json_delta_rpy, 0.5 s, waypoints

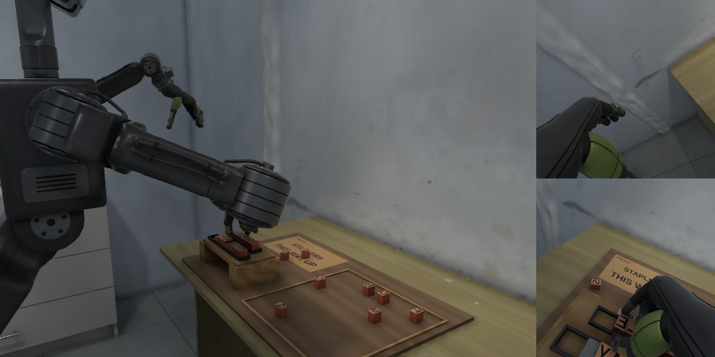R 439 -9 94, 2 33 -94, 100 4 4, 17, tips 15 25 124, 15 70 126, 7 43 71, -10 41 63, -22 40 57. L 462 419 354, -1 0 -100, -100 -9 1, 96, tips 15 12 123, 21 -106 124, 4 -106 125, -13 -107 122, -28 -104 102. Base. Camera -33 -952 462, 50 84 -20, 86 -52 -1

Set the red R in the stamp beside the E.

{"right": {"position": {"x": 0.5, "y": 0.2, "z": 19.3}, "grip": 0.20, "thumb": {"thumb_x": -0.4, "thumb_y": -2.9, "thumb_z": 0.0}, "index": {"index_x": 0.0, "index_y": 1.0, "index_z": 0.0}, "middle": {"middle_x": 0.0, "middle_y": 0.6, "middle_z": 2.9}, "ring": {"ring_x": 0.1, "ring_y": -1.1, "ring_z": 2.7}, "little": {"little_x": 1.1, "little_y": -0.3, "little_z": 2.4}}, "left": {"position": {"x": 0.0, "y": -0.1, "z": 0.0}, "rotation": {"roll": 0.0, "pitch": 0.1, "yaw": 0.0}}}
